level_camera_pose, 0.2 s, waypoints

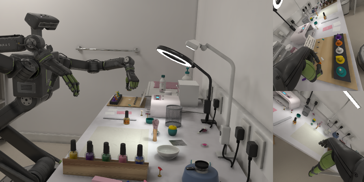R -296 252 1116, 0 100 0, 100 0 -9, 96, tips 15 -12 123, 21 106 124, 4 106 125, -13 107 122, -28 104 102. L -41 398 1843, -13 99 -8, -44 1 90, 0, tips 18 -36 107, 19 -54 108, 7 -43 70, -10 -41 63, -21 -40 56. Base. Camera 455, 1 21 98, 100 -3 0
R426563529500600500600500491096t500500500i500500500m500500500r500500500l500500500 L490599711487599492456501590000t500500500i500500500m500500500r500500500l500500500 B500500500

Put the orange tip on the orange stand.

L488599708487599492456501590000t500498499i500501499m500500499l501500500
